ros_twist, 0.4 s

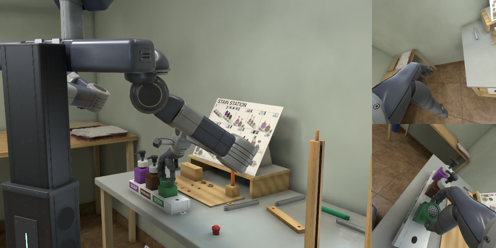R 429 -76 99, 0 0 -100, 54 84 0, 48, tips 15 15 124, 24 77 125, 7 78 125, -10 43 56, -22 42 51. L 542 458 329, 0 0 -100, -100 0 0, 96, tips 15 12 123, 21 -106 124, 4 -106 125, -13 -107 122, -28 -104 102. Base. Camera -867 -786 564, 89 43 -17, 44 -90 0

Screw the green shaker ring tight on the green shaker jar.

right_twist: {linear: {x: 0.002, y: 0.000, z: 0.002}, angular: {x: 0.01, y: -0.02, z: -1.44}}
right_gripper: {position: 0.033}
right_thumb: {thumb_x: 0.000, thumb_y: 0.000, thumb_z: 0.000}
right_index: {index_x: 0.000, index_y: 0.000, index_z: 0.000}
right_middle: {middle_x: 0.000, middle_y: 0.000, middle_z: 0.000}
right_ring: {ring_x: 0.000, ring_y: 0.000, ring_z: 0.000}
right_little: {little_x: 0.000, little_y: 0.000, little_z: 0.000}
left_twist: {linear: {x: 0.000, y: 0.000, z: 0.000}, angular: {x: 0.00, y: 0.00, z: 0.00}}
left_gripper: {position: 0.096}
left_thumb: {thumb_x: 0.000, thumb_y: 0.000, thumb_z: 0.000}
left_index: {index_x: 0.000, index_y: 0.000, index_z: 0.000}
left_middle: {middle_x: 0.000, middle_y: 0.000, middle_z: 0.000}
left_ring: {ring_x: 0.000, ring_y: 0.000, ring_z: 0.000}
left_little: {little_x: 0.000, little_y: 0.000, little_z: 0.000}
cmd_vel: {linear: {x: 0.000, y: 0.000}, angular: {z: 0.000}}
